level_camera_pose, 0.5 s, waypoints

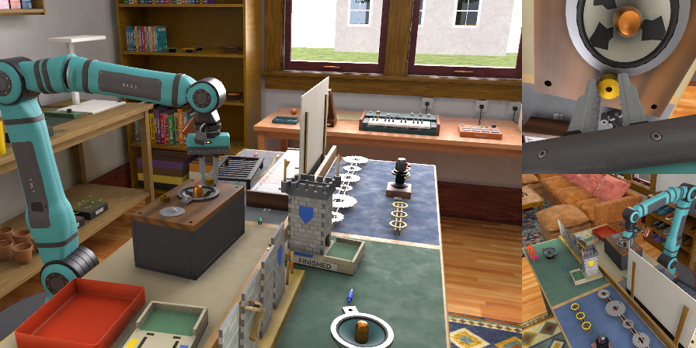R -138 439 1263, 0 100 0, -99 0 -10, 21. Base. Camera 604, 0 32 95, 100 0 0
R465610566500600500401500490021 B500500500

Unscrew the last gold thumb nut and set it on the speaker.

R465610566500600500446500416012 B500499501
